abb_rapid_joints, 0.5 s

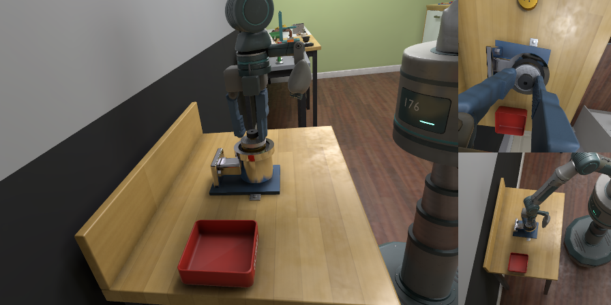R joints -1 44 98 -1 37 -57, 609 4 131, 1 -1 -100, -85 53 -1, 34. Torso joints 323. Base. Camera 797 567 389, -18 -88 -45, -96 26 -14
MoveAbsJ [-0.6,44.3,97.8,-0.6,37.4,-57.0], vmax, fine, tool0;
g_MoveTo 34.4;
Set_torso [323.5];
Set_base [0.0,0.0,0.0];

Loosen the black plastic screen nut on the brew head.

MoveAbsJ [-1.1,45.9,94.2,-0.3,39.4,13.5], vmax, fine, tool0;
